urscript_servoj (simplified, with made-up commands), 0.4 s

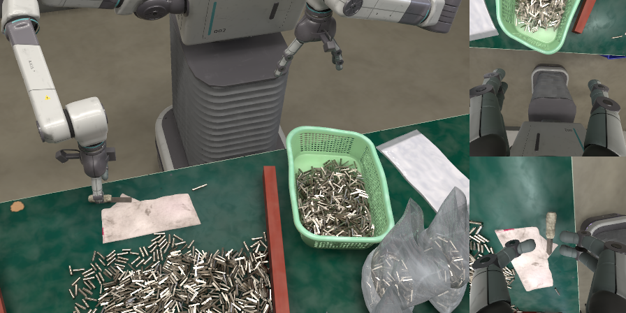R joints 1 116 5 97 -68 71 18, 560 -474 59, 0 -1 -100, -99 15 -1, 33, tips 0 -26 130, 12 24 130, -12 24 130. L joints 123 27 -69 97 -75 114 -14, 488 48 271, 0 0 -100, 0 -100 0, 126, tips 0 75 145, 12 -74 147, -12 -74 147. Torso joints 90. Camera 1475 -463 1215, -61 21 -76, 28 96 5
right: servoj([0.0160, 2.0202, 0.0840, 1.6976, -1.1797, 1.2421, 0.3088])
right: rq_move(188)
right: set_thumb([0.000, -0.026, 0.130])
right: set_index([0.012, 0.024, 0.130])
right: set_middle([-0.012, 0.024, 0.130])
left: servoj([2.1405, 0.4667, -1.2099, 1.7011, -1.3067, 1.9878, -0.2448])
left: rq_move(0)
left: set_thumb([0.000, 0.075, 0.145])
left: set_index([0.012, -0.074, 0.147])
left: set_middle([-0.012, -0.074, 0.147])
set_torso([0.090])

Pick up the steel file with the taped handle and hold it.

right: servoj([-0.0458, 2.0027, 0.0559, 1.7086, -1.2105, 1.1562, 0.3899])
